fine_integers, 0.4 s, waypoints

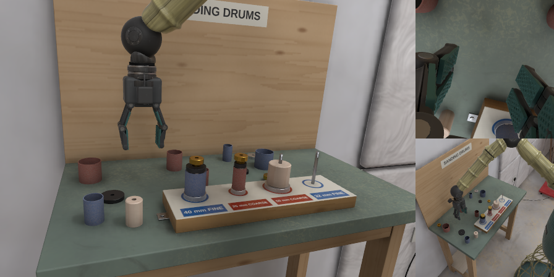R 799 -121 975, -2 1 -100, -40 -91 0, 68. Camera 198 245 1180, 69 -67 -27, -68 -73 5
79880,-12125,97534,-30714,6486,296,6782

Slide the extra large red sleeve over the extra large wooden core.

90358,-3414,94072,-30725,6488,-5,6782
